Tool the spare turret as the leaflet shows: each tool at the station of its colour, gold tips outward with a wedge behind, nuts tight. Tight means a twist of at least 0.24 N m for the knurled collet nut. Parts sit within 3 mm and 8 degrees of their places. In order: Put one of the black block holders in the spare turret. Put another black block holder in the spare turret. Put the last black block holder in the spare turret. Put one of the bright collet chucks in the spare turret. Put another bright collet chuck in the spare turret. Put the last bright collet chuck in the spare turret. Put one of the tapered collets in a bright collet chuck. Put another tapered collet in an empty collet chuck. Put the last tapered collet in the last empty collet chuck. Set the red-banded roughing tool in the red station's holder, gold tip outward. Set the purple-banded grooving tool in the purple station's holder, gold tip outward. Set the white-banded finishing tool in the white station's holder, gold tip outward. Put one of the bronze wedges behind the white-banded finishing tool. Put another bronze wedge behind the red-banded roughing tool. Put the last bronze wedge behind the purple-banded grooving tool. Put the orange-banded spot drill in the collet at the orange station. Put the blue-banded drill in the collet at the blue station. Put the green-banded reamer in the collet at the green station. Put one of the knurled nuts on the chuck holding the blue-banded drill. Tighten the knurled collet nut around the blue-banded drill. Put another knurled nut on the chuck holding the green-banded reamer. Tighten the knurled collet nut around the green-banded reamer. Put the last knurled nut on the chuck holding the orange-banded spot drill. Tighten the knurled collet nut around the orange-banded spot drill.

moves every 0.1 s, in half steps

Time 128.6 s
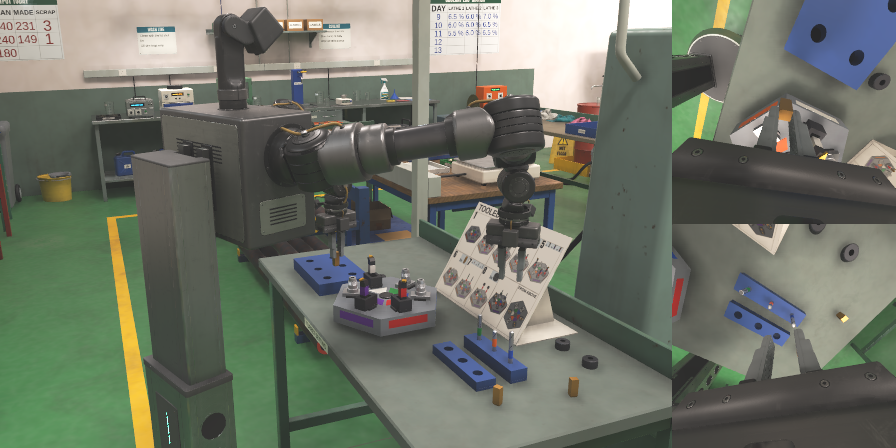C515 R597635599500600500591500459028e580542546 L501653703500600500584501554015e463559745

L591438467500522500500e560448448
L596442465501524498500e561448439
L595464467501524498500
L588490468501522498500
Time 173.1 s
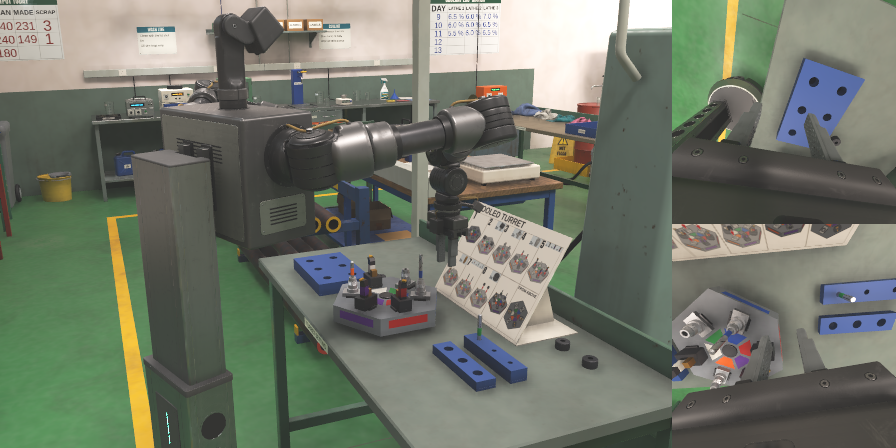C515 R569642650500600500549500413034e581547594 L459635761500600500591500542058e402544763

R557530398500498500500
R557530398e515514400
R553534408500498500500e509512414
R544542423500498500500
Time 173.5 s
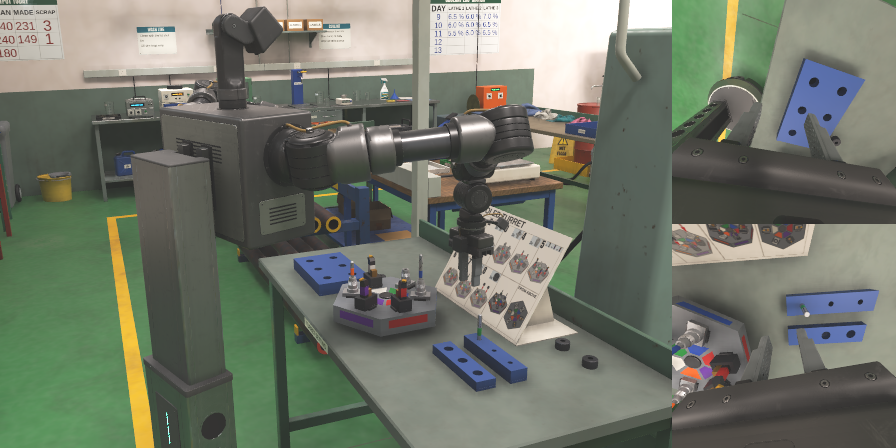C515 R582649628500600500550500413034e585550575 L459635761500600500591500542058e402544763

R529544449
R515540476
R503528493
hold
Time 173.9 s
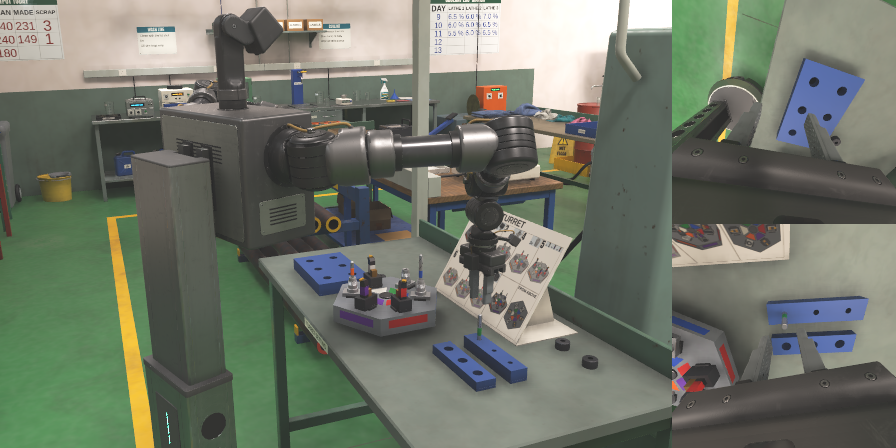C515 R585657621500600500550500414034e585554570 L459635761500600500591500542058e402544763

hold
hold
hold
R500512500
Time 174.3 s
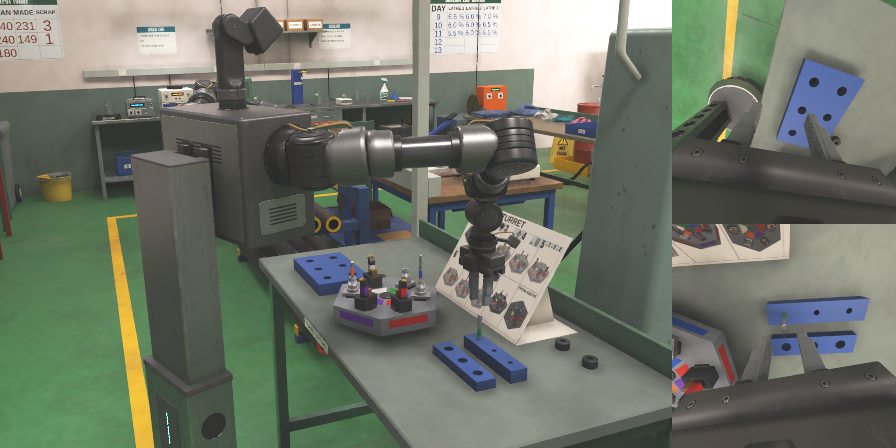C515 R585657621500600500550500414034e585555570 L459635761500600500591500542058e402544763

R502526501
R500536500
R501536498
R501540498
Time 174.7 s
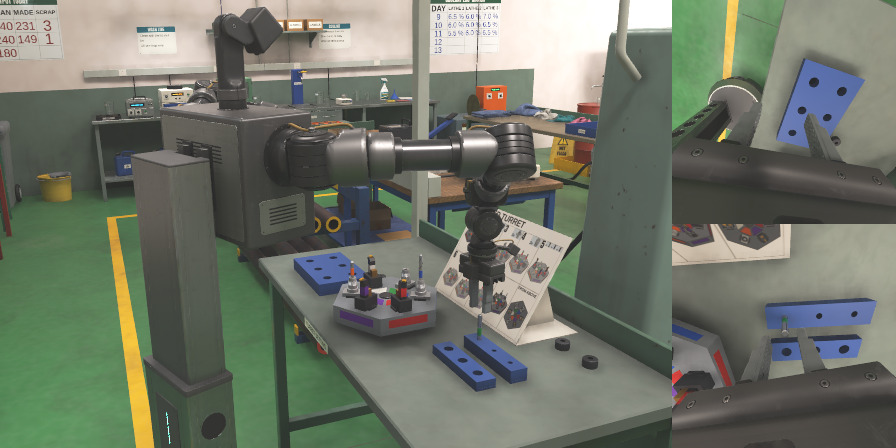C515 R585662621500600500551500414034e585559571 L459635761500600500591500542058e402544763

R501546498
R500550500
R500550500
R500544500e497540501
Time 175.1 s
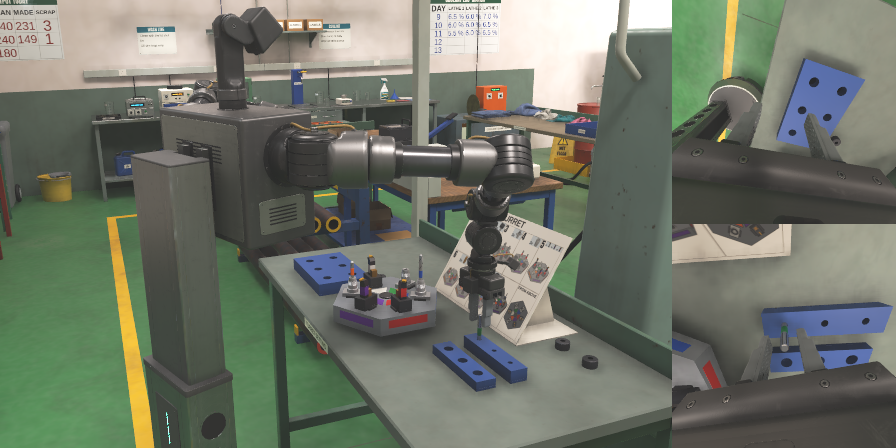C515 R586672621500600500550500414034e585565573 L459635761500600500591500542058e402544763

R500536500e497534497
R498522499501500498500e498520495
R500508500e499506497
hold
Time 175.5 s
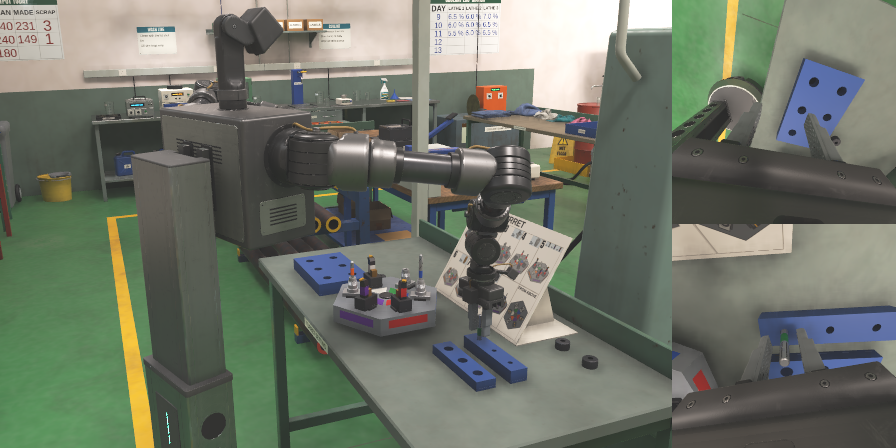C515 R586677621500600500551500414034e585570573 L459635761500600500591500542058e402544763

hold
hold
R500500500500500500466
hold
hold
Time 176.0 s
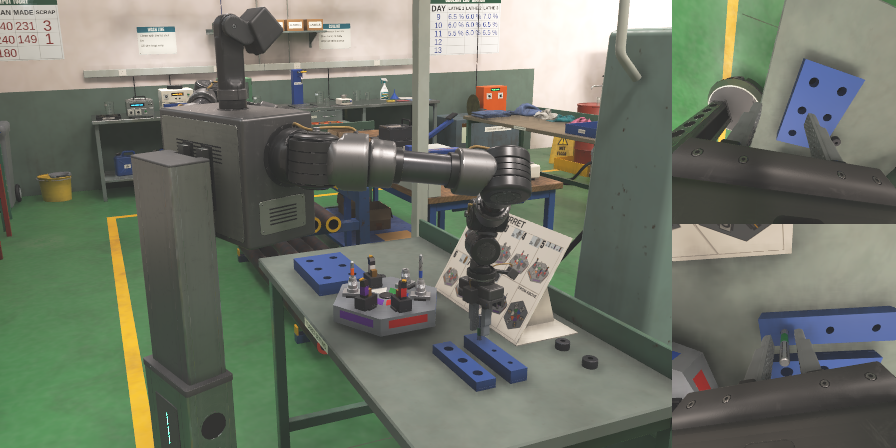C515 R586677621500600500551500414021e584570573 L459635761500600500591500542058e402544763

hold
hold
hold
R500494500
R500482500
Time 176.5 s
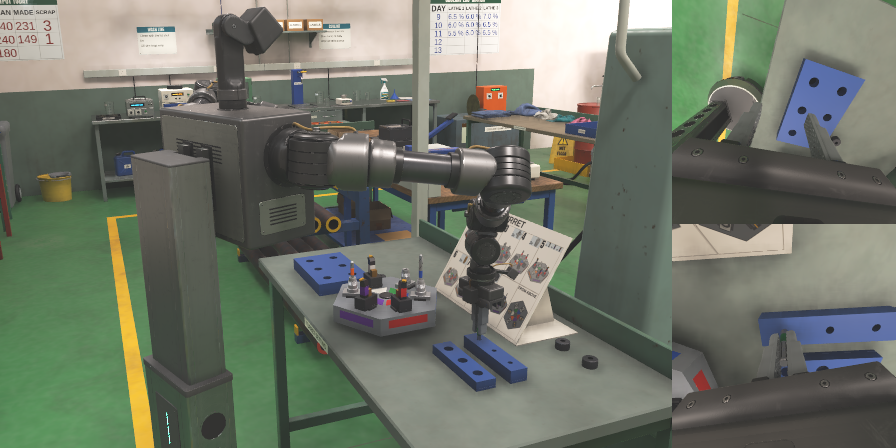C515 R586677621500600500551500414009e584570573 L459635761500600500591500542058e402544763

R500470500
R498464499
R497452501
R495434507
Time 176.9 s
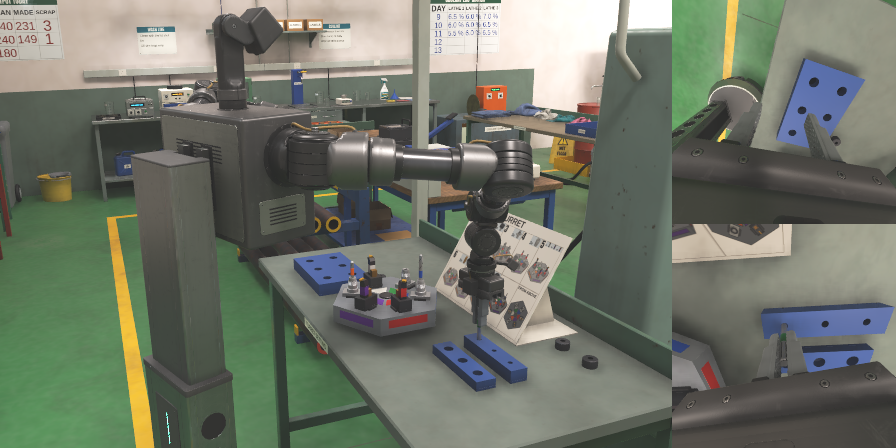C515 R585672621501600500551500414009e585566571 L459635761500600500591500542058e402544763

R489416521
R481408540
R470410559499502502500
R464418574e494446565
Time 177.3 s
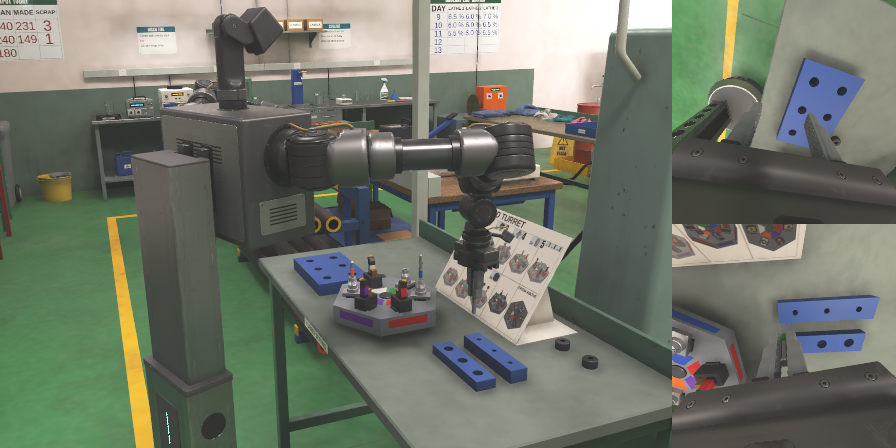C515 R582654628500600501550500414009e585556574 L459635761500600500591500542058e402544763

R457430584499504502500
R455440589
R450446594500504500500
R450452594e474462595
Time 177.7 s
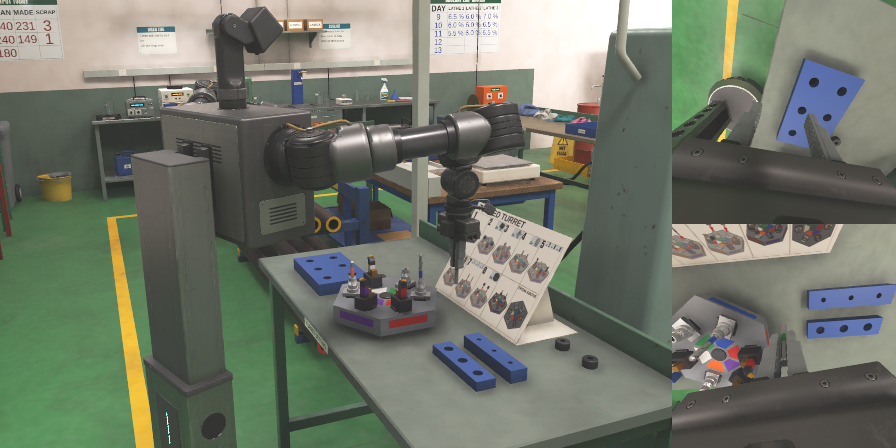C515 R574641645500600500548500412009e583548589 L459635761500600500591500542058e402544763

R450452596500504500500e467454597
R451452597e461456594
R451454597500504500500e456466590
R451454597e454472587
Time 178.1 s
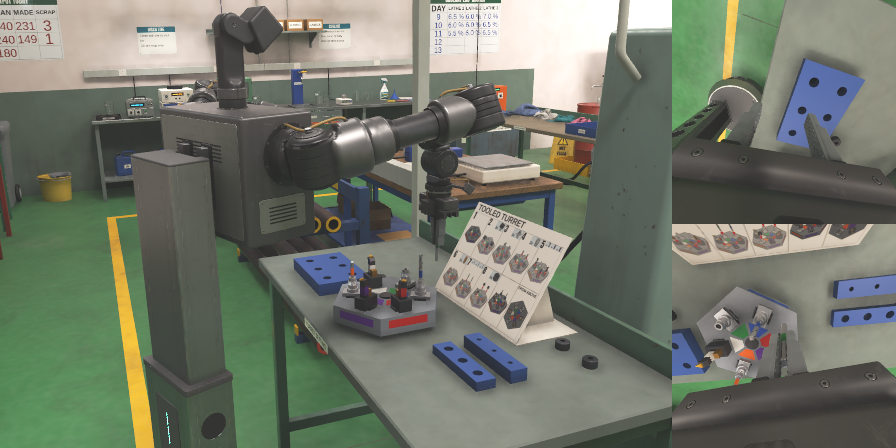C515 R564632663500600500546500411009e575540608 L459635761500600500591500542058e403544763

R450456596502504501500e444466589
R449462598e435462589
R450478596500504500500
R450494596
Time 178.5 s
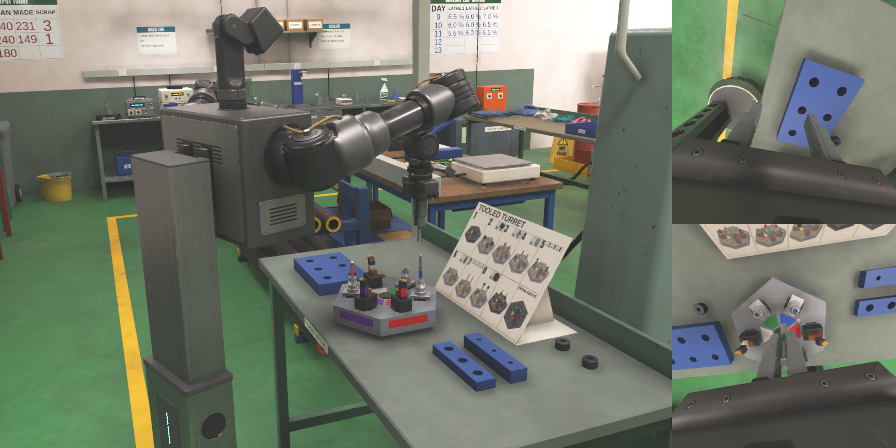C515 R555625680500600500545500410009e563534625 L459635761500600500591500542058e402544763

R457526584
R473560558503502499500
R487584529
R496588509
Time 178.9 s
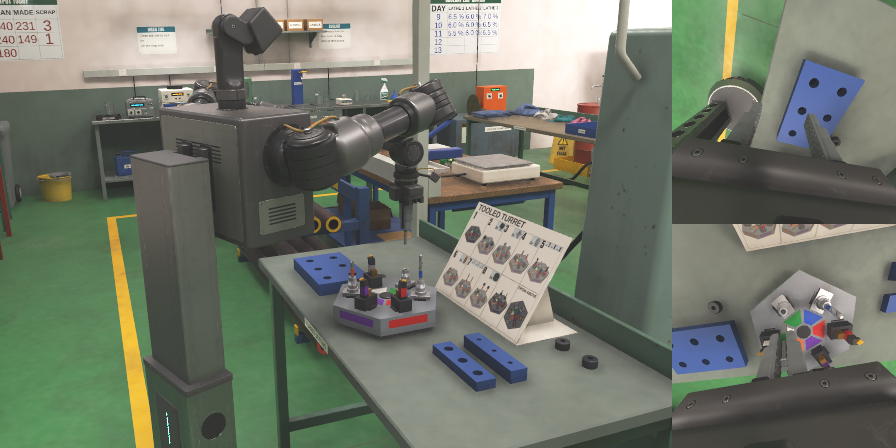C515 R547634695500600500543500410009e555542638 L458635761500600500591500542058e402544763

R501574498500500500500
R499552497
R500530500
hold
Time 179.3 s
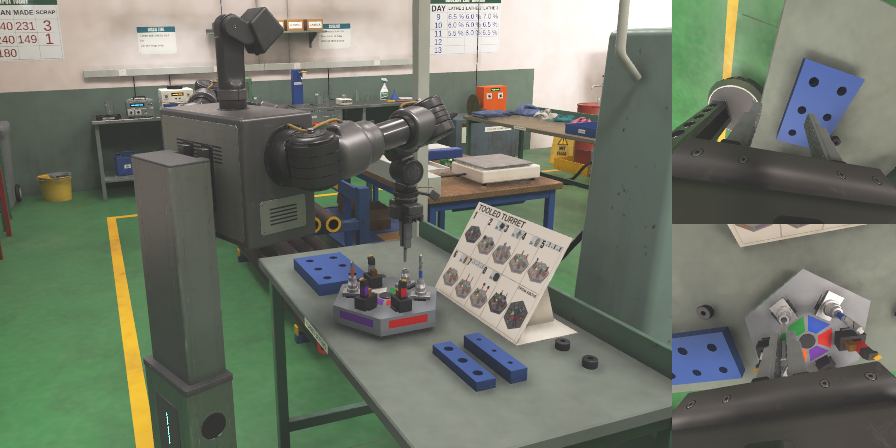C515 R548645695500600500543500410009e554550639 L459635761500600500591500542058e402544763

hold
hold
hold
hold
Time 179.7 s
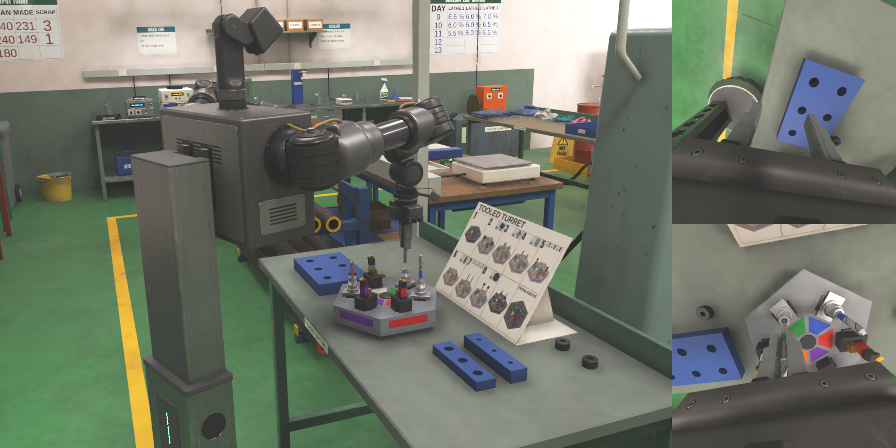C515 R548646695500600500543500410009e554551640 L459635761500600500591500542058e402544763

R501512498
R501526498
R501536498
R500536500
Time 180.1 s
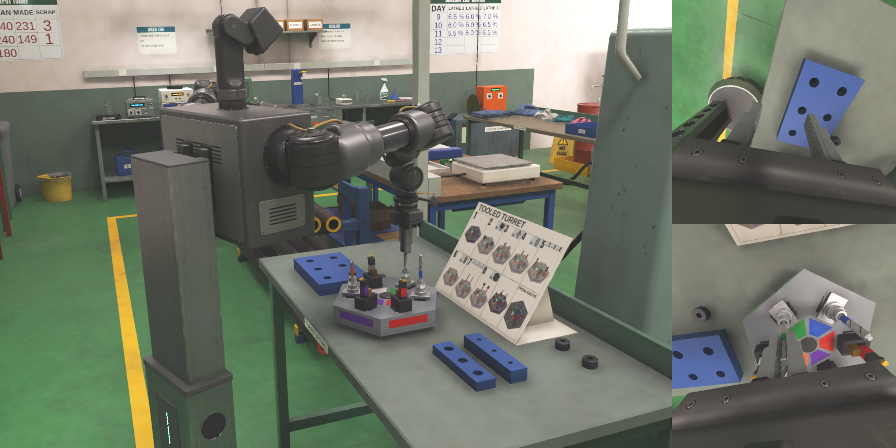C515 R548650695500600500543500410009e554554640 L459635761500600500591500542058e402544763

R501536498
R501534498
R500530500
R500524500
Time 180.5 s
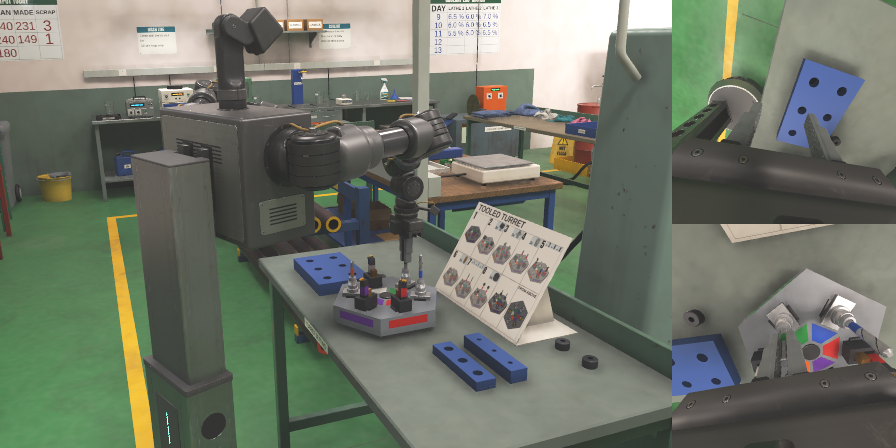C515 R548657695500600500543500410009e554559641 L459635761500600500591500542058e402544763

R500514500
hold
hold
R499502497500500500540
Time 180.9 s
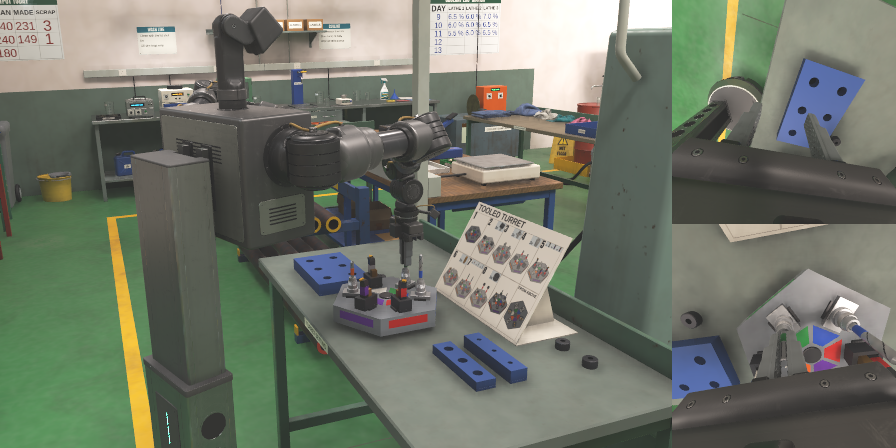C515 R548658695500600500543500410009e554560641 L459635761500600500591500542058e402544763

R499502497500500500540
R498502499500500500540
R500498500500500500534
R500498500
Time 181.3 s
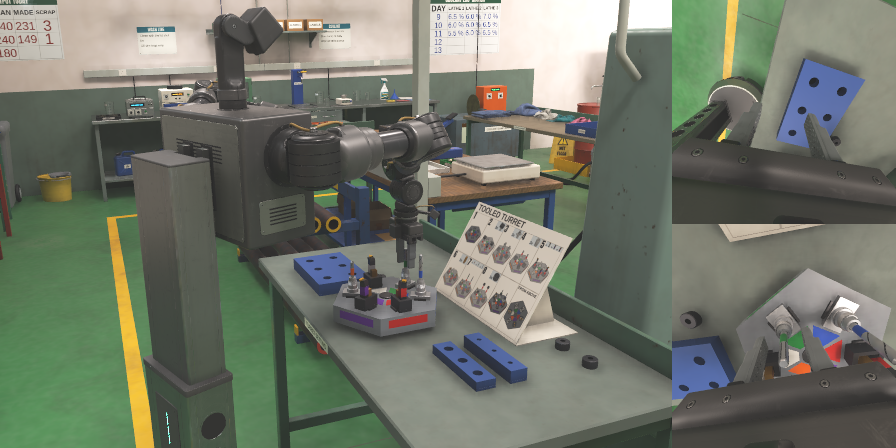C515 R548659695500600500543500410053e554560641 L459635761500600500591500542058e402544763

hold
R500488500
R500468500
R501440498500502500500
